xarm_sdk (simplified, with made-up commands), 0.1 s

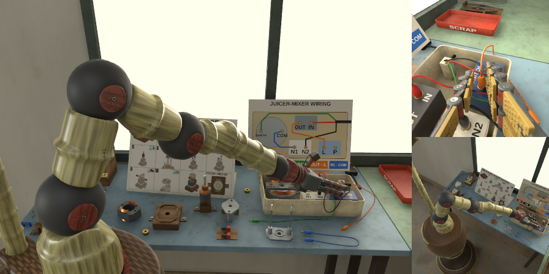R 840 -268 94, 72 -51 -47, -56 -83 3, 20. Base. Camera -227 -553 792, 70 57 -44, 63 -78 -2
arm.set_servo_cartesian([839.8, -267.8, 94.2, 176.1, -62.0, -30.7])
arm.set_gripper_position(129)
base.move(0.0, 0.0, 0.0)

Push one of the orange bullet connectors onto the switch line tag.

arm.set_servo_cartesian([837.3, -268.0, 97.9, 176.1, -61.8, -30.7])
arm.set_gripper_position(132)
base.move(-0.1, 0.0, 0.0)
